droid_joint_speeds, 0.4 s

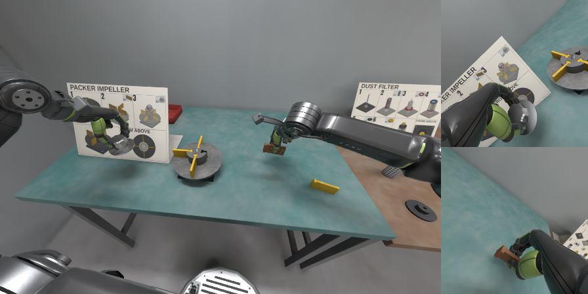R joints 92 33 -88 102 -123 81 -106, 545 -98 93, -1 0 -100, 100 -5 -1, 1, tips 16 39 124, 25 55 125, 7 55 125, -10 42 56, -22 41 51. L joints -15 82 43 119 82 -84 22, 391 420 174, 0 0 -100, -100 3 0, 39, tips 16 -19 124, 25 -72 125, 6 -74 126, -10 -43 56, -22 -42 51. Torso joints 355. Base. Head 12 43. Camera 104 19 479, 71 15 -68, 21 -98 0

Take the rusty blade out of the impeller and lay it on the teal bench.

[-0.17, 0.04, -0.10, 0.01, -0.19, -0.15, 0.07, 1.00, 0.000, 0.000, 0.000, 0.000, 0.000, 0.000, 0.000, 0.000, 0.000, 0.000, 0.000, 0.000, 0.000, 0.000, 0.000, 0.00, 0.00, 0.00, 0.00, 0.00, 0.00, 0.00, 0.75, 0.000, 0.000, 0.000, 0.000, 0.000, 0.000, 0.000, 0.000, 0.000, 0.000, 0.000, 0.000, 0.000, 0.000, 0.000, 0.000, 0.000, 0.000, 0.000, 0.00, 0.00]
